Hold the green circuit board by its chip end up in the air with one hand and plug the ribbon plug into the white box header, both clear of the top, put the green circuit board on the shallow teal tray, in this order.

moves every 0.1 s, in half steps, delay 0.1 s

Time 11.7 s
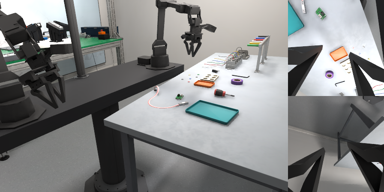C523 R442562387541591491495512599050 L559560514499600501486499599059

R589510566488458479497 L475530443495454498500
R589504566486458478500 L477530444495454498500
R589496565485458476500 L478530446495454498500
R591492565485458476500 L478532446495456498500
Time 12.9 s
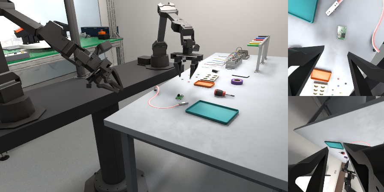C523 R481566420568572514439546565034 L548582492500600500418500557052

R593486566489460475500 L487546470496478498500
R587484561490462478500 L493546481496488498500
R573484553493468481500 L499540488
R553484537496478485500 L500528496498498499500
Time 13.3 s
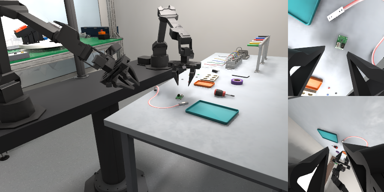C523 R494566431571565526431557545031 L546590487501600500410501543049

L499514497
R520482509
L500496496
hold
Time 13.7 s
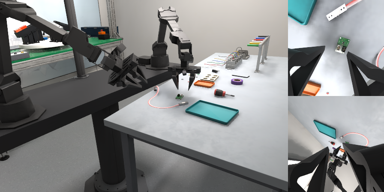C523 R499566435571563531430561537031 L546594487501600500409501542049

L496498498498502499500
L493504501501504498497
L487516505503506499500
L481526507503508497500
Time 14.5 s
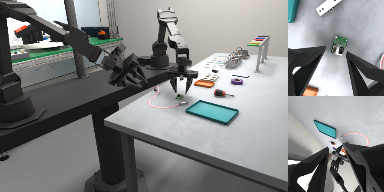C523 R500566435571562531430561537031 L543601489502600504411500545046

L497514497
L499508497
hold
hold
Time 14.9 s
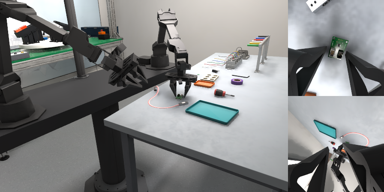C523 R500566435572562531430561537031 L542605489502600505411499546042

L498496495498500499496
hold
L498496495498500499462
hold
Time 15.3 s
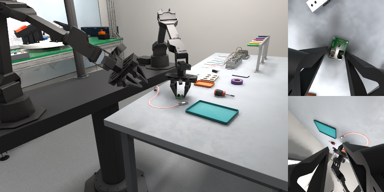C523 R500566435572562531430561537031 L543605489502600505411500546038

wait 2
L499468487492502503500
R509482504500498496497 L500442480487504505500
R517486512496492494500 L499418473485508509500
R530488522493484490497 L499396469482510511500
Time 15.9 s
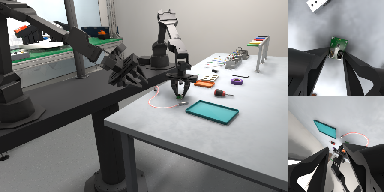C523 R500566435571562532430561537030 L543605489501600505411499546029

R545488540490474484500 L499384464481510513500
R560486556489468480500 L500384467481512518500
R569482566490462478500 L496390465480514520500
R576478570490460478496 L495398463479518523500
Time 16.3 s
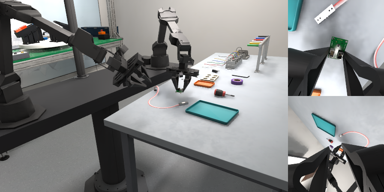C523 R504567440571561537430567525027 L542595486494600501415494552029

R577476568488458477500 L491416461478520530500
R576476565488458477500 L489432460479522532500
R573478566487456476500 L489440462480522535500
R572480568488458477493 L488448464480522535500
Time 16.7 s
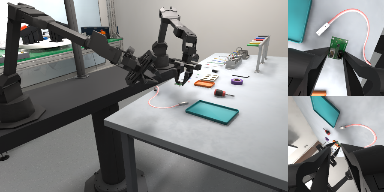C523 R515567450567556549434575505023 L540585482479598494423487563029

R568484568490464478500 L487446466479524537500
R562488563493472481500 L485442465479524537500
R551490552495482487500 L488444468482520531500
R540490538 L490452474484516526500
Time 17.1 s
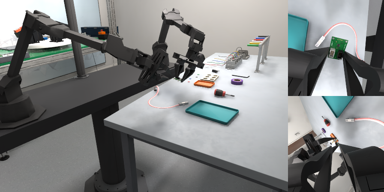C523 R526567461561553560443581486016 L538579477457590489438479575029

R527488523499496493500 L494462480488510517500
hold
R511480505
L501480494
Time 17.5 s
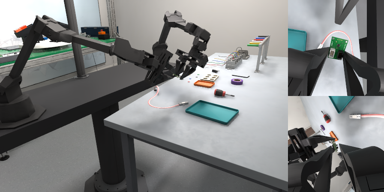C523 R530569465559552561445582484016 L537576474449585488444477580029

hold
R507482508500498496500
R509488515499494497500
R511488525499492497500
R515486531500490496500
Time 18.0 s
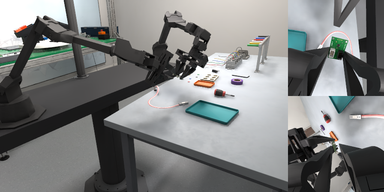C523 R530570465559553561445582483016 L537575474448585488444477580029

R516484532
R518486528501494494500
R519486522
R520488520
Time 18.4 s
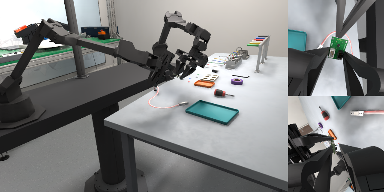C523 R531571469556553563445581481016 L537575474448585488444477580029

R519486517
R518484515
hold
R508482512
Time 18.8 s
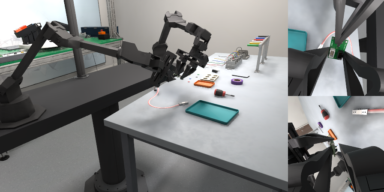C523 R534572471556553564446582481016 L537575475448585488444477579029

hold
hold
R507474514
R508468517502496496500
R510468516
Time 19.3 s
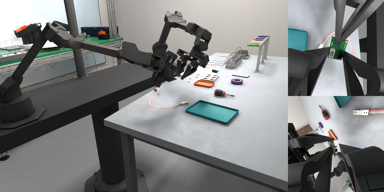C523 R534572471556553563445582481016 L538576475449585488443477579029

R511470514502498495500
hold
hold
hold
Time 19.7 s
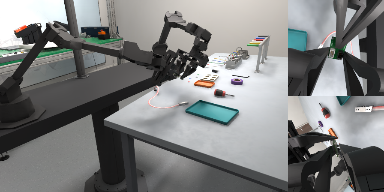C523 R535572473556553564446582480016 L537575475448585488444477579029

hold
hold
R508476501501500494484
hold
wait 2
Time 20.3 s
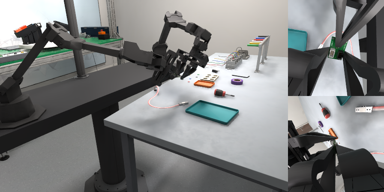C523 R535572473556552564446582480002 L537576475448585488444477579029

hold
hold
L496480494496502500517
hold
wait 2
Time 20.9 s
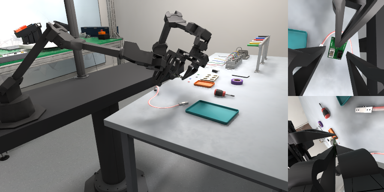C523 R535572473556552564446582480002 L537575475448585488444477580046

L502472495494500499500
L511450496492500499500
L520436505491500496500
L523428521493502492500
L517430545492508483497
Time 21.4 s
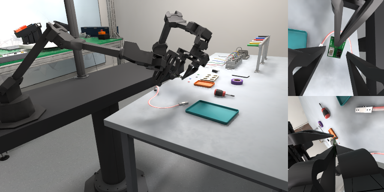C523 R535572473556552564446582480002 L538574475448585489445476580046

L498438572493516473500
L476458588494522464497
L460474589494526460500
L449488580495528458500
